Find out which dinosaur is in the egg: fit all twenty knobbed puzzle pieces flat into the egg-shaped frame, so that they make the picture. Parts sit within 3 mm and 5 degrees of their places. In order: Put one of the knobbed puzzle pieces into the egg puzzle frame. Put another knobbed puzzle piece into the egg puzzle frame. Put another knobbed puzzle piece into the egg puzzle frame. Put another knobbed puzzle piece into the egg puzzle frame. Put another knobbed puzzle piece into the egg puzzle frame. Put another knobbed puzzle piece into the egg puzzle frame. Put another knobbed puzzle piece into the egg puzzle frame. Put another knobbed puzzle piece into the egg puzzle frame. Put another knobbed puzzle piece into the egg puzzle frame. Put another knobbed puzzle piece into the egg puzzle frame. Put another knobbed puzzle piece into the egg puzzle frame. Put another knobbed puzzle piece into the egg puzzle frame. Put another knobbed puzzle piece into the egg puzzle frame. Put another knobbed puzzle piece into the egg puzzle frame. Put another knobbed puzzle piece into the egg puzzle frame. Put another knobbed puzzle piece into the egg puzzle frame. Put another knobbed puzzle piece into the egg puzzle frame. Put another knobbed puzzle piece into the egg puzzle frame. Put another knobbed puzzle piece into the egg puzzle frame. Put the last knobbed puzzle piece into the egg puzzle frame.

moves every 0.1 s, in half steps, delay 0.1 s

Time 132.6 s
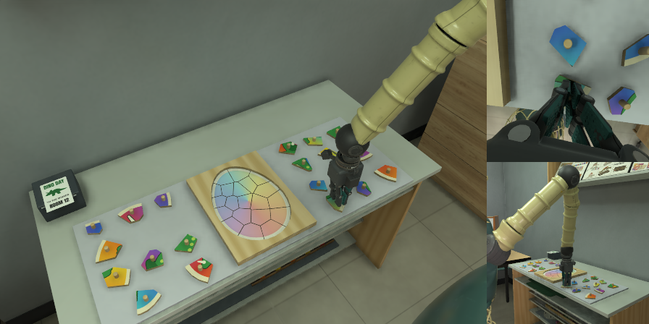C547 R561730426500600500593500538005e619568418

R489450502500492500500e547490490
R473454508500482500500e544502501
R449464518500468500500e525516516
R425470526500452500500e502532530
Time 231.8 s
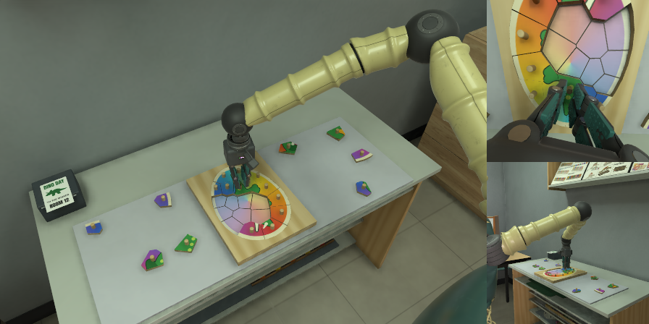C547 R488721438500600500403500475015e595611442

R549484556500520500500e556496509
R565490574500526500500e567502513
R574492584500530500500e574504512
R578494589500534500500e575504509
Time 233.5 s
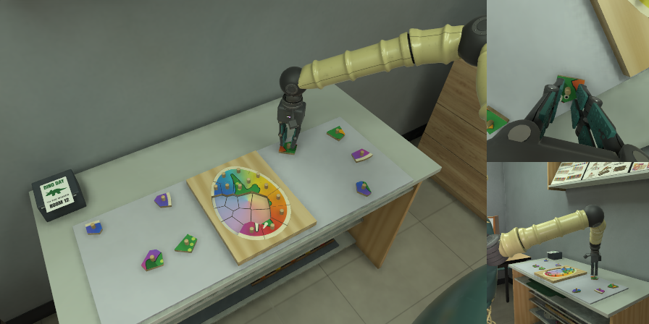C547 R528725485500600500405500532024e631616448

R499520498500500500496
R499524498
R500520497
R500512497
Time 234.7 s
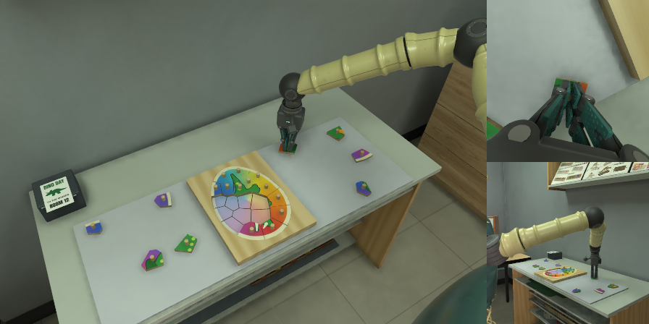C547 R528729485500600500405500532006e629618448

R496454480500520500500
R484462464500538500500
R478470448500558500500
R475474432500574500500e462428472
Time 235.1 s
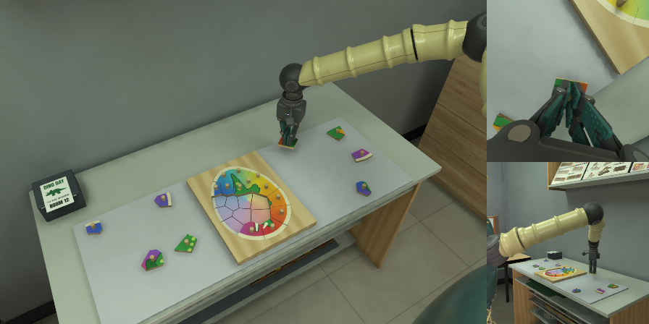C547 R527720481499600500412500547006e631612446

R474480425499584498500
R471484422499588498500
R471492422499588498500
R471496422500590500500e446444465
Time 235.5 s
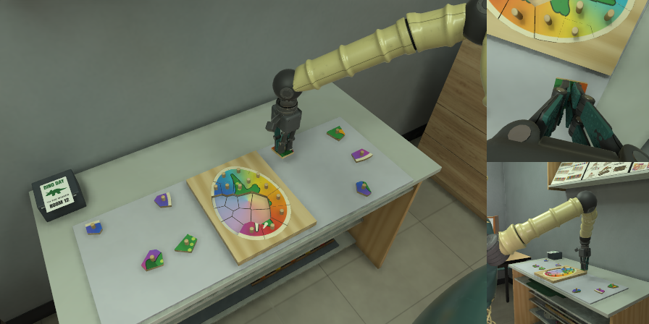C547 R521716465500600500455500589006e622597440

R471496419500592500500e442444461
R470496417500592500500e435440453
R467498414499596498500e423438446
R466498413499596498500e416440438
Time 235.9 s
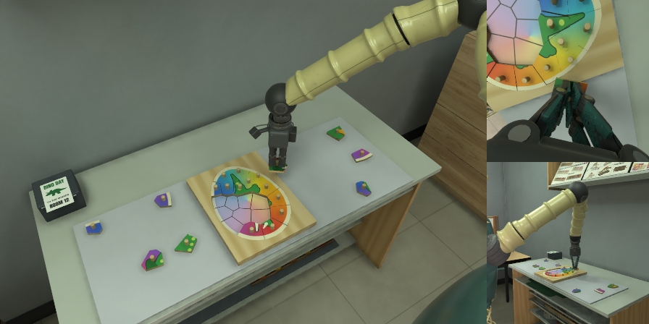C547 R515715448499600500521500598006e609584430

R467500414500596500500e412440428
R467500414500598500500e410442419
R467500414500598500500e409448412
R471506422500590500500e413458414
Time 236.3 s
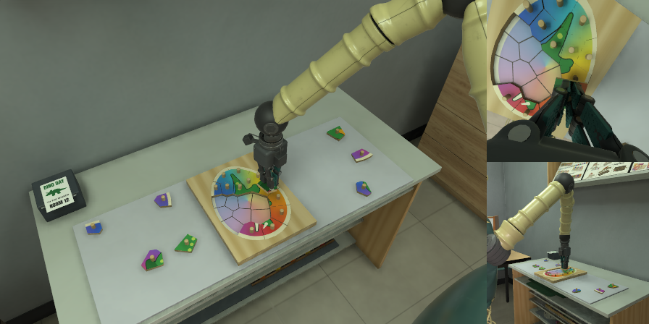C547 R508715429500600500581500559005e590570414

R475514432500578500500e420472424
R480518451500558500500
R487520467498538501500
R494518481498520501500
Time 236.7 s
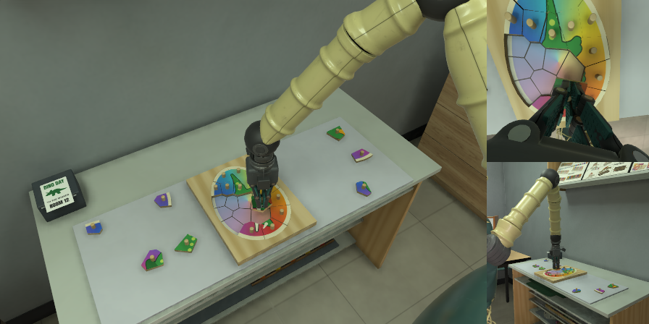C547 R503717415500600501600500508005e572564397

R499518493500508500500
R500516500
R498510501
R500504500
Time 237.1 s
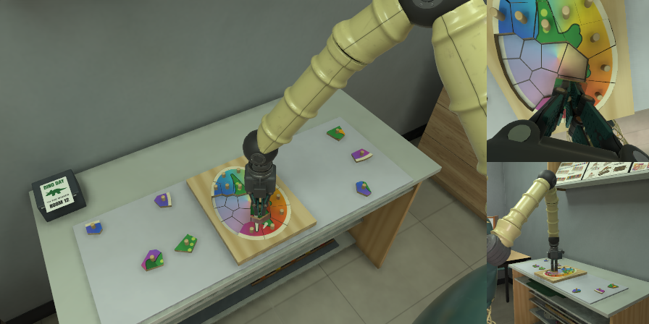C547 R501722411500600500600500495005e567565395

hold
hold
hold
R500508500
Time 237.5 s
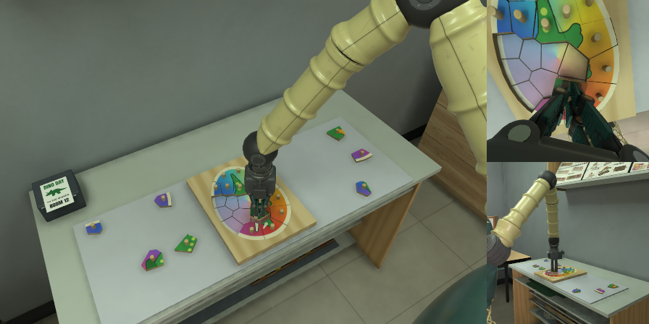C547 R501723411500600500600500495005e567565395

R500518500
R500522500
R502518499
R505512496
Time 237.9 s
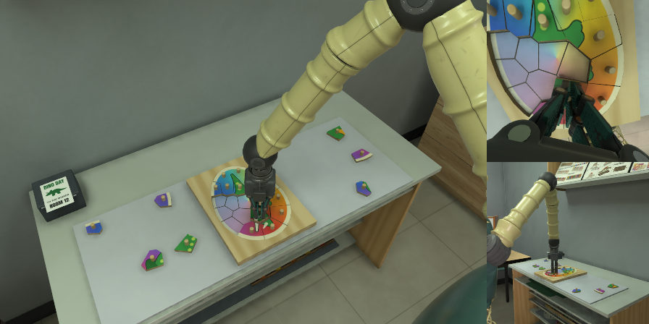C547 R501727411500600500600500495005e565567395

R506508495
R503506495
R500502497
R499500498
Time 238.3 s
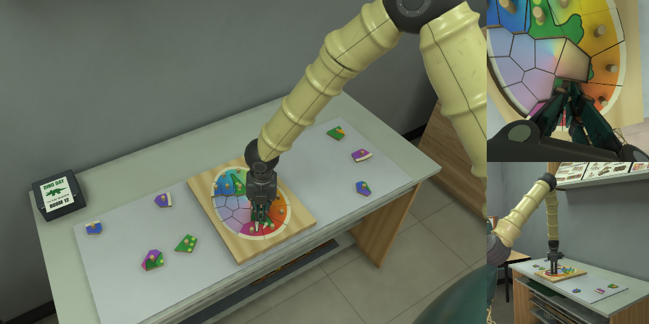C547 R502728411500600500600500495005e563568395

hold
R499500498500498500509
hold
hold
hold
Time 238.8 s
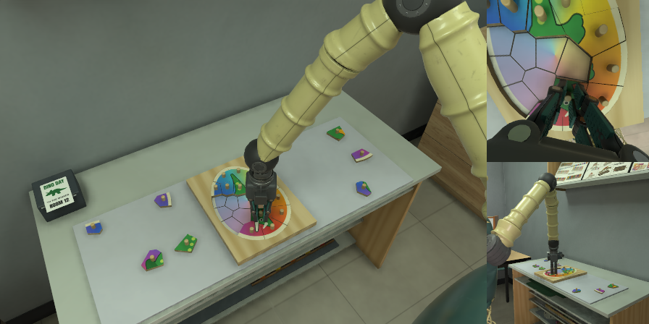C547 R502728411500600500600500496015e563568395

R500496500
R500480500
R504464502
R509460508e539482508
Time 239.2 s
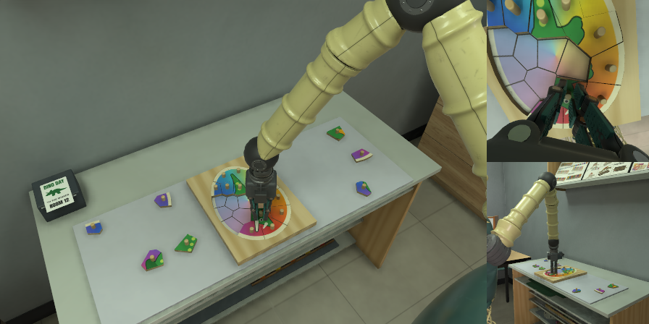C547 R502725411500600500600500496015e564567395

R517468520498500501509e544488517
R530478540498496501500e548492524
R543484558500494500500e554498535
R559488576500492500500e567504545
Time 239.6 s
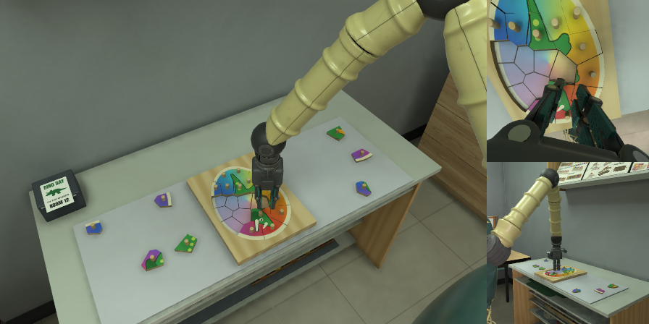C547 R507719417499600500600501498024e574563398

R571494589499490498500e578510552
R575496594500490500500e582514551
R573496595502490499500e582516548
R575494594502492499500e581518546
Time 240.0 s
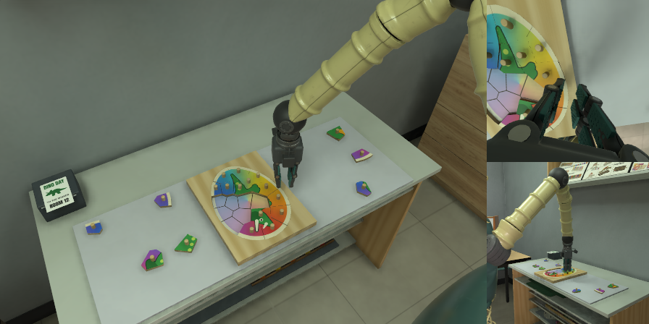C547 R522718437499600500600501505024e590565409

R576496595502492499500e581520543
R575498597500490500500
R575500594502490499500
R573500595502490499500e570528531
